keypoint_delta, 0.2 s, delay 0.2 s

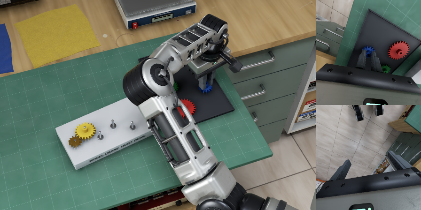R 556 809 595, 0 100 0, -87 0 49, 110. L 136 1050 872, 0 100 0, -82 0 -57, 15. Base. Camera 1088, 0 80 60, 100 0 0

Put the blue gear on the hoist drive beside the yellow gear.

R500500500 L467437480512500506486500490 B500500500
